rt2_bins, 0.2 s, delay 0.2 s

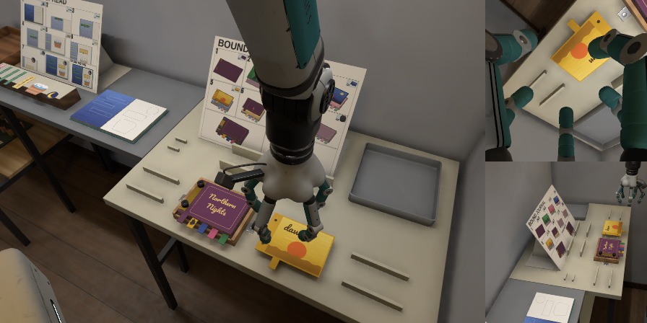R 493 174 221, 0 0 -100, 98 22 0, 83, tips 0 -56 147, 44 -14 147, 27 38 147, -27 38 147, -44 -14 147. Base. Camera 237 -57 703, 41 56 -72, 78 -62 -3

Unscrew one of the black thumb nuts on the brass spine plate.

0 126 159 119 130 128 68 176 128 134 127 122 130 127 125 123 127 131 124 127 134 129 127 128 128 128
